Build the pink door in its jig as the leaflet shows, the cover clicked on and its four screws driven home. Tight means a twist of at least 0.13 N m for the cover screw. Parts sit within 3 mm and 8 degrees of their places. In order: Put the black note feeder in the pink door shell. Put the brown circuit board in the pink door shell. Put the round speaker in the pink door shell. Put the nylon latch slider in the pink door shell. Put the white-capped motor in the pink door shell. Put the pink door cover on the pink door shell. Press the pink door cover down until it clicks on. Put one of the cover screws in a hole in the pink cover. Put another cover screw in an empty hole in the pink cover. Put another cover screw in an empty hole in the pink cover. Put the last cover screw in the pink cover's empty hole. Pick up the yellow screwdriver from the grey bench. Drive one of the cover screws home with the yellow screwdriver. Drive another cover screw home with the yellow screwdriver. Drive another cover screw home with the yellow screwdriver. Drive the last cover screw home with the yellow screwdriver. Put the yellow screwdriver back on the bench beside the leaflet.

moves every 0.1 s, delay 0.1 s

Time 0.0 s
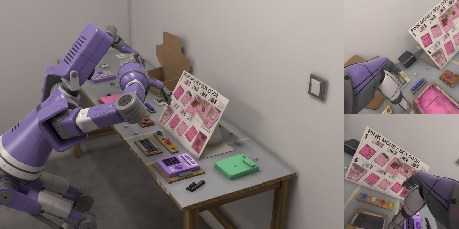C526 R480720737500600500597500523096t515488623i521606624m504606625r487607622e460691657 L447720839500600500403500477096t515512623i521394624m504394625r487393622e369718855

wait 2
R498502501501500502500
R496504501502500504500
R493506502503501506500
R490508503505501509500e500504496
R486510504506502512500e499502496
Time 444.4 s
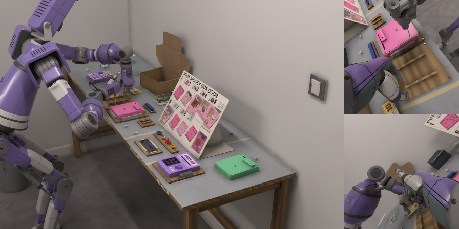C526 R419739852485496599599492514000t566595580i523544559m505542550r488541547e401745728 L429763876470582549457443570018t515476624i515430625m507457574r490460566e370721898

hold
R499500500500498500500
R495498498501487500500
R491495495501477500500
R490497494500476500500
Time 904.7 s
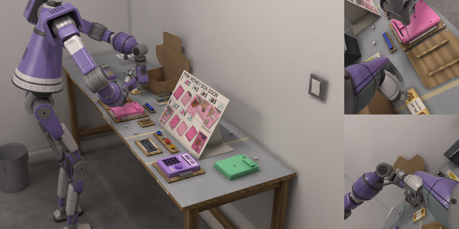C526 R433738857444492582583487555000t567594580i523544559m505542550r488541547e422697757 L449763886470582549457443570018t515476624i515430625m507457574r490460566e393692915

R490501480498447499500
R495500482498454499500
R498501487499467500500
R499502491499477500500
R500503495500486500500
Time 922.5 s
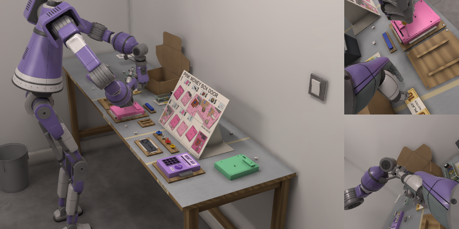C526 R432739856437492577578489562000t567594580i523544559m505542550r488541547e422697757 L449763886470582549457443570018t515476624i515430625m507457574r490460566e393691915

hold
hold
R500501500
R500503500
R498506500
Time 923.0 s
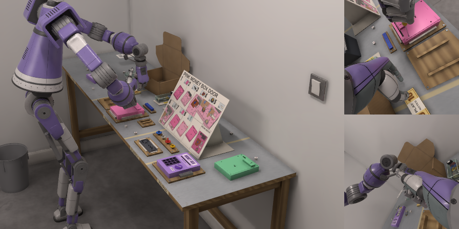C526 R432739856435493575576489565000t567594580i523544559m505542550r488541547e422697757 L449763886470582549457443570018t515476624i515430625m507457574r490460566e393691915

R497508501500501500500
R499505502500506500500
R503504503500512500500
R505503505501518501500
R507503506501522501500
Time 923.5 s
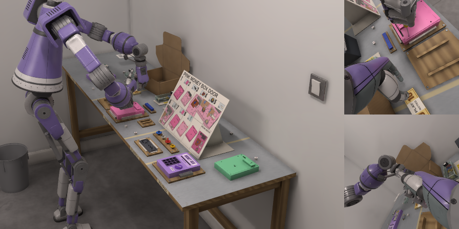C526 R433741858446494584584488553000t567594580i523544559m505542550r488541547e418700756 L449763886470582549457443570018t515476624i515430625m507457574r490460566e393691915

R507503506501522501500
R506503504500519501500
R504503502500513502500
hold
hold
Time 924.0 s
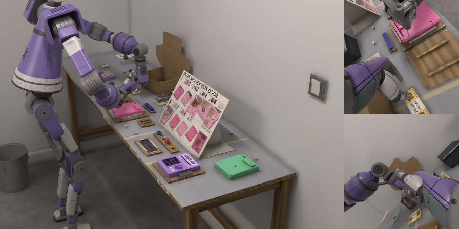C526 R436741860470494595595488529000t567594580i523544559m505542550r488541547e410704753 L449763886470582549457443570018t515476624i515430625m507457574r490460566e393692915

hold
R503504502501508501500
R505505503502515501500
R505505503501517501500
R506505502501516501500e480515505
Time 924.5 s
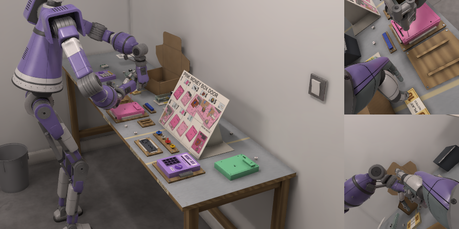C526 R438741861486494599598487513000t567594580i523544559m505542550r488541547e404709754 L449763886470582549457443570018t515476624i515430625m507457574r490460566e393691915

R504505500502510502500
hold
hold
hold
R502506501502508501500
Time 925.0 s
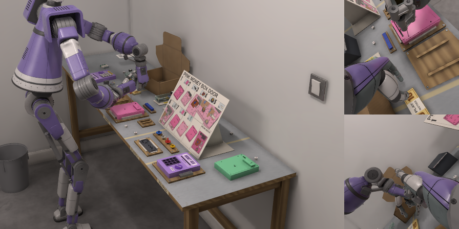C526 R440741862494494600599488505000t567594580i523544559m505542550r488541547e401710754 L449763886470582549457443570018t515476624i515430625m507457574r490460566e393691915

R505506502502516501500
R506507501502518502500
R506506500502516502500
R503506500503510502500
R501506499
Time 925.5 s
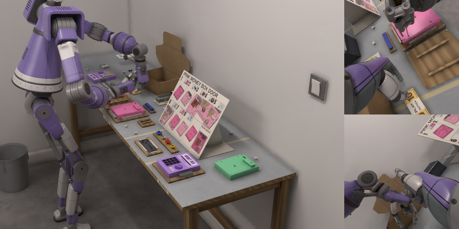C526 R443741862517495598598487483000t567594580i523544559m506542550r488541547e392717758 L449763886470582549457443570018t515476624i515430625m507457574r490460566e393691915

R500506499
hold
R500506500503503501500
R502507500503509501500
R505507500503515501500
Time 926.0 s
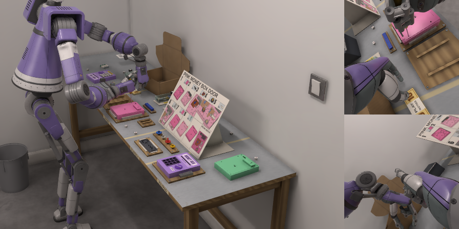C526 R444741862521495598597487479000t567594580i523544559m506542550r488541547e390718759 L449763886470582549457443570018t515476624i515430625m507457574r490460566e393691915

R506507499504517501500
R506507499504516501500
R504507499504510502500
hold
R500507499504502501500
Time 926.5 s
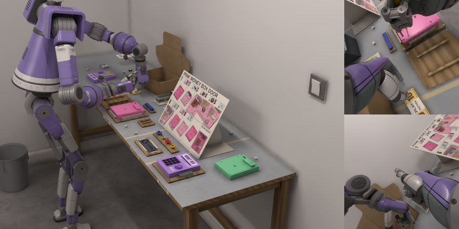C526 R448741862541496591590487458000t568594580i523544559m506542550r488541547e381724766 L449763886470582549457443570018t515476624i515430625m507457574r490460566e393691915

hold
R499506499
R500499497
R501491495
R502486496e503497494
R501486498
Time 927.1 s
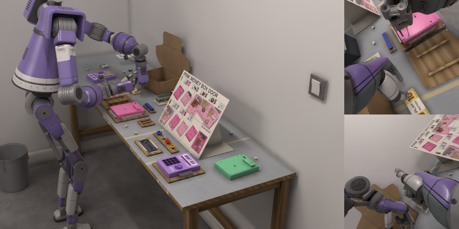C526 R448740861542495591590488458000t567594580i523544559m505542550r488541547e380723765 L449764886470582549457443570018t515476624i515430625m507457574r490460566e393692915

hold
R500498500
hold
hold
R499489500 L500496499493496502500
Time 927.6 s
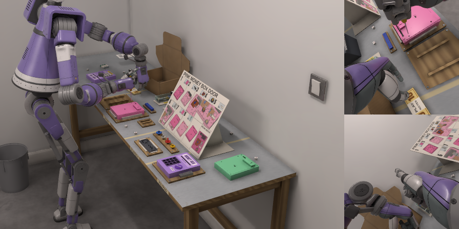C526 R448736861542493590590489457000t567594580i523544559m505542550r488541547e381723764 L449763886470582549457443570018t515476624i515430625m507457574r490460566e393691915

R500477501500499500500 L500490499485492504500
R501469506500495500500 L500485500477488505500
R502465513500492500500 L499482500471484507500
R502463519500488500500 L499480499468483508500
R503463522500485500500 L499481498468483508500
